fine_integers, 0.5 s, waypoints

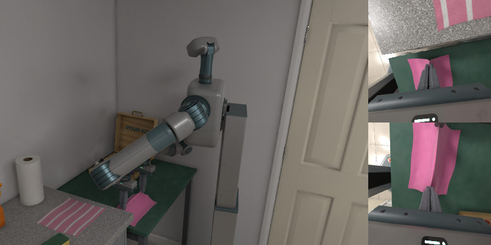R 370 -42 70, 2 7 -100, 97 -25 0, 2. L 418 148 70, 2 6 -100, 97 -25 0, 2. Base. Camera -77 1501 1073, 14 -93 -34, -98 -17 6
36994,-4159,7036,-24504,-18909,-945,238,41790,14784,6997,-24534,-19000,-770,231,0,0,0

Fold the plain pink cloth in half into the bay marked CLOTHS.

40902,-4082,14156,-25828,-16192,-2628,313,49316,13584,14088,-25823,-16184,-2530,309,1,3,-1
